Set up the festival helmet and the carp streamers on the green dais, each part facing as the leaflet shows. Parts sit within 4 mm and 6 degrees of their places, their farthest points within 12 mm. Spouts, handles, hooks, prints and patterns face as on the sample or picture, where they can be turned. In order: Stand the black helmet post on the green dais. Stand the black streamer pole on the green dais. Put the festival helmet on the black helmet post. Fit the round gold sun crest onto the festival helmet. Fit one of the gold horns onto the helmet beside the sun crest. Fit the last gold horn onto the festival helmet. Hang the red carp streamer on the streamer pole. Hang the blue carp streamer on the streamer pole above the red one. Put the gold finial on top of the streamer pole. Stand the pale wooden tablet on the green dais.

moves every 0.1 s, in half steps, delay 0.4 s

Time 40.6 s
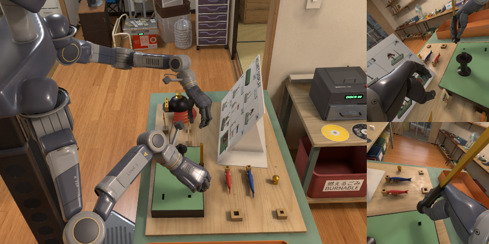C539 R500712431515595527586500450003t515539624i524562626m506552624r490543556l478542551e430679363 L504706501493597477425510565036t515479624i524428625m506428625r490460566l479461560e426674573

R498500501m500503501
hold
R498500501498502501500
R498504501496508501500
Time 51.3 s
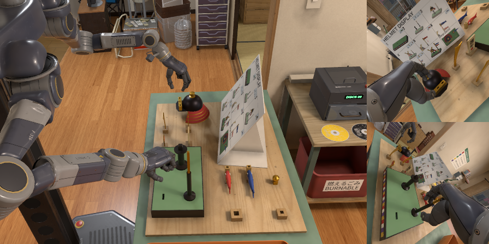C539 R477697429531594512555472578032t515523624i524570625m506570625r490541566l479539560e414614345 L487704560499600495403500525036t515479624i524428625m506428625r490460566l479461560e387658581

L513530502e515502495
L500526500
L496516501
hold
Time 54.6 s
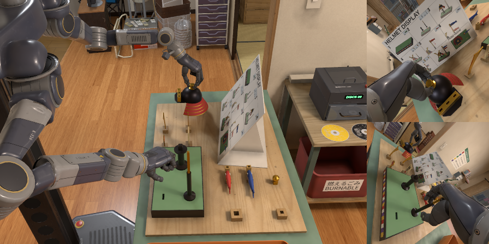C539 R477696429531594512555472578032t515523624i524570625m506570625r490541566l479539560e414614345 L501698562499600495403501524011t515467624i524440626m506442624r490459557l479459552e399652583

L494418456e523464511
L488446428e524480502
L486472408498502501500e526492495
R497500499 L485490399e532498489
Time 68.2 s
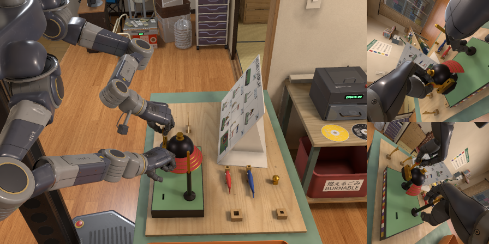C539 R477697428531594513555472578032t515523624i524570625m506570625r490541566l479539560e414614345 L475687467508593535400506507000t515463624i524448626m506448626r490459561l479460555e451646529

hold
hold
hold
hold
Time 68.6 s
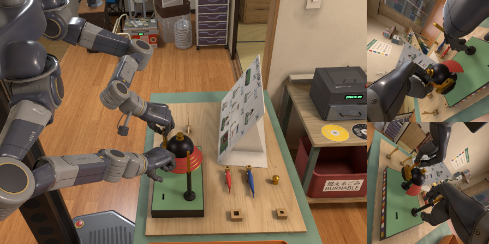C539 R477697429531594513555472578032t515523624i524570625m506570625r490541566l479539560e414614345 L475688467508593535400506507000t515462624i524448626m506448626r490459561l479460555e451647529

L497500503
L497502503
Lt500494499r500499499
hold
hold
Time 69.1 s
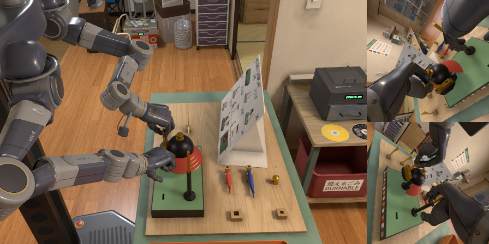C539 R477697429531594513555472578032t515523624i524570625m506570625r490541566l479539560e414614345 L475689467508593536400506507000t515462624i524448626m506448625r490459561l479460555e451647529

L498506501500502500500t501490497i498505498m499505498l500500499
L498512501t501488496i498507498m499506497r499500498l500499498
L497516503501500497500t502487496m499507497
L494518502502500493500i499507497r500499497l500499498
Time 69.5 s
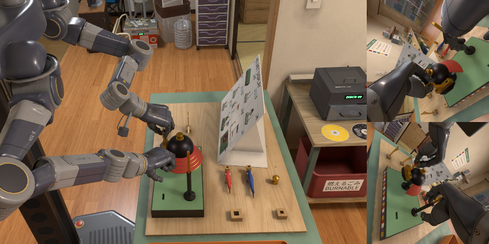C539 R477697429531594513555472578032t515523624i524570625m506570625r490541566l479539560e414614345 L475689467508593535400506507000t515463625i524448626m506448626r490458560l479460555e451647529

L492518503501500491500r500499498l500499498
L491516503499500490500
hold
hold
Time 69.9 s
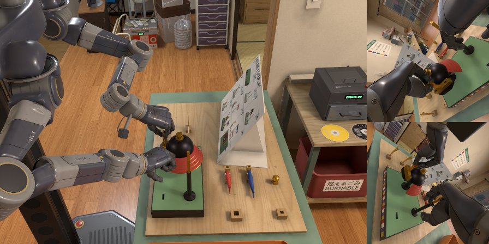C539 R477697429531594513555472578032t515523624i524570625m506570625r490541566l479539560e414614345 L475691467509593536401507507000t514462625i524449626m506449626r490458558l478459553e450648529

hold
L501502502499498504500
L504498501501496508500
L504496501501496508500
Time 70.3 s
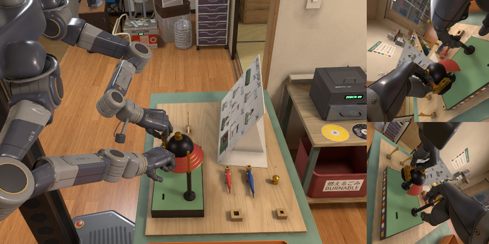C539 R477697429531594513555472578032t515523624i524570625m506570625r490541566l479539560e414614345 L474693467514592536401512508000t514462625i524449625m506449625r490457557l478458551e449650529

L504496499501496508500t501490497i498504499m500504498r500500499
L502496499t500497499i499501499m500502499
Lt500501500i500499500m500499500r500500501e504492499
L496500501498500501500t500502500i501498500m500498500r500500501
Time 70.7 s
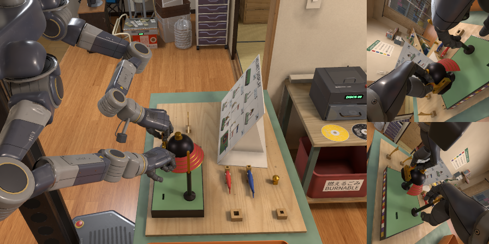C539 R477697429531594513555472578032t515523624i524570625m506570625r490541566l479539560e414614345 L475693467510593536401509506000t514462625i524449625m506449625r490457557l478458551e449649528

Lt500503500i501497500m500497500
Lt500504500i500496500m500496500
L499498503t501507500i500489500m500490500r500502503l500502504
Lt501504500i499491500r500503504l500501503
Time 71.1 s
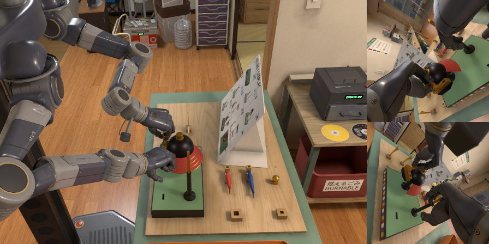C539 R477697429531594513555472578032t515523624i524570625m506570625r490541566l479539560e414614345 L475692466507593537400505505001t514464625i524448625m506448626r490457557l478458551e450648528

Lr500502506l501502506
Lr500500505l500500503
Ll500500503
Lr500500502l500500502
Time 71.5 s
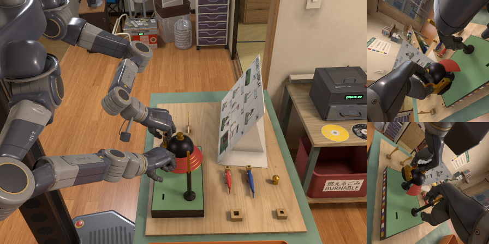C539 R477697429531594513555472578032t515523624i524570625m506570625r490541566l479539560e414614345 L475693466506593536400505504013t515469625i524441625m506441626r490459559l478459553e450648528

Lr500500502
hold
Ll501500501
hold
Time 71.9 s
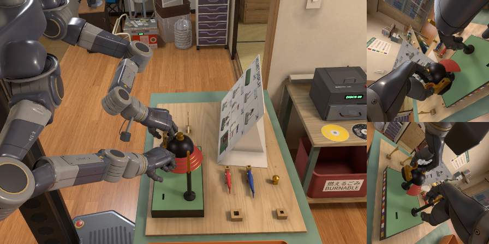C539 R477697429531594513555472578032t515523624i524570625m506570625r490541566l479539560e414614345 L475693466506593536400505504018t515470625i524437625m506437626r490460565l478460558e450648528

Ll500501501
Ll500501501
hold
L496496501
L496484501
L499466503
L500442506
L504430518494500500500
L515458544482498502500e496490565
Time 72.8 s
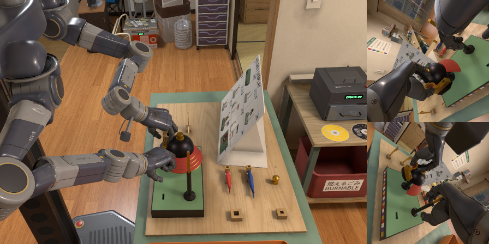C539 R477697429531594513555472578032t515523624i524570625m506570625r490541566l479539560e414614345 L475691466506593536400505504018t515470625i524437625m506437626r490460566l479461560e450648528

L524496572472498503500e472512611
L528518590467500503500e443530631
L529524592465500503500e421534630
L528524590465498503500e406532616
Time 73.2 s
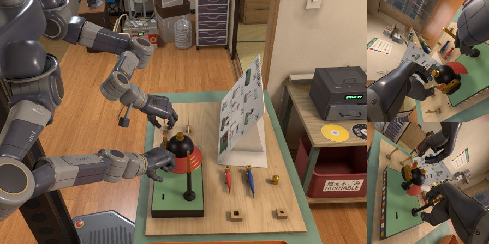C539 R477697428531594513555471578032t515523624i524570625m506570625r490541566l479539560e414614345 L477680470506595530400505504018t515470625i524437625m506437626r490460566l479461560e451645534

L528526588465498501500e393530602
L529528587465498501500e385526585
L530526589463498504500e390520567
L530528589463500504500e399514551
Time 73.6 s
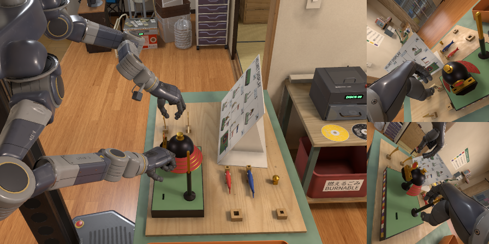C539 R477697429531594513555472578032t515523624i524570625m506570625r490541566l479539560e414614345 L483685489503600505400503502018t515470625i524437625m506437626r490460566l479461560e435651562

L530530589465500503500e413508536
L529534585467498503500e432502523
L525540574469498502500e449502513
L515552545481498500500e470512499
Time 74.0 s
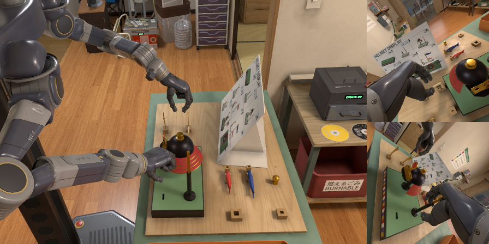C539 R477697429531594513555472578032t515523624i524570625m506570625r490541566l479539560e414614345 L490691507501597478400501501018t515470625i524437625m506437626r490460566l479461560e411656577

L506560517e485520488
L499556503e493520485
L497546499500500500500e496514489
L497536499
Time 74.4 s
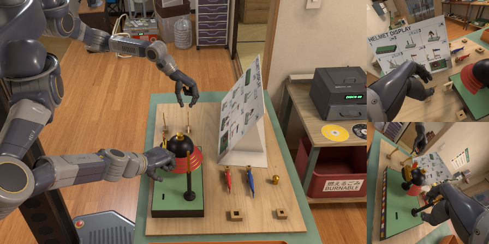C539 R477697429531594512555472578032t515523624i524570625m506570625r490541566l479539560e414614345 L495700521500591458400500500018t515470625i524437625m506437626r490460566l479461560e399657580

L497528499
L498516501
hold
hold
